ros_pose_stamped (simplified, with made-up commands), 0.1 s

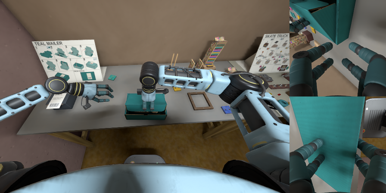R 411 -17 948, 7 -1 -100, -100 1 -7, 57, tips 19 -35 131, 19 38 131, -19 38 131, -19 -36 131. L 443 195 976, 29 -67 -68, -2 71 -71, 29, tips 18 28 131, 19 -17 130, -19 -17 130, -19 16 129. Base. Head 0 54. Camera 125 2 1406, 58 0 -81, 0 -100 0
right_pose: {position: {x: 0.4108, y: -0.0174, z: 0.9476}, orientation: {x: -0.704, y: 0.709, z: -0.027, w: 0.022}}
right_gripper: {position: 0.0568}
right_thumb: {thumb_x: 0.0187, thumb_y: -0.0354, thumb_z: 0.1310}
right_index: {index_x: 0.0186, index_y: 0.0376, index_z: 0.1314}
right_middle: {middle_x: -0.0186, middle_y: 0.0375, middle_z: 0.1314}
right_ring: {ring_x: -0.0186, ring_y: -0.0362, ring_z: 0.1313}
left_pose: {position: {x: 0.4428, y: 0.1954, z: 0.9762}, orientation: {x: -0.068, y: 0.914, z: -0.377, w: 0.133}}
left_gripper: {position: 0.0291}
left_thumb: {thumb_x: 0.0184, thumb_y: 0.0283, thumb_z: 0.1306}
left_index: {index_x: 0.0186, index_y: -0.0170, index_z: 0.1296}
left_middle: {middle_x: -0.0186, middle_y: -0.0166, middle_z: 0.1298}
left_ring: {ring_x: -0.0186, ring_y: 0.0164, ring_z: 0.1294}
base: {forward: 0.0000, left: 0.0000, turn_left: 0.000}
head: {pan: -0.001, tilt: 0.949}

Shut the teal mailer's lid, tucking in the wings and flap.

right_pose: {position: {x: 0.4050, y: -0.0174, z: 0.9305}, orientation: {x: -0.700, y: 0.705, z: -0.083, w: 0.077}}
right_gripper: {position: 0.0532}
right_thumb: {thumb_x: 0.0187, thumb_y: -0.0339, thumb_z: 0.1310}
right_index: {index_x: 0.0186, index_y: 0.0356, index_z: 0.1314}
right_middle: {middle_x: -0.0186, middle_y: 0.0355, middle_z: 0.1314}
right_ring: {ring_x: -0.0186, ring_y: -0.0342, ring_z: 0.1313}
left_pose: {position: {x: 0.4304, y: 0.2503, z: 0.9488}, orientation: {x: -0.235, y: 0.878, z: -0.379, w: 0.172}}
left_gripper: {position: 0.0189}
left_thumb: {thumb_x: 0.0184, thumb_y: 0.0223, thumb_z: 0.1296}
left_index: {index_x: 0.0186, index_y: -0.0090, index_z: 0.1276}
left_middle: {middle_x: -0.0186, middle_y: -0.0096, middle_z: 0.1278}
left_ring: {ring_x: -0.0186, ring_y: 0.0094, ring_z: 0.1274}
base: {forward: 0.0001, left: 0.0000, turn_left: 0.000}
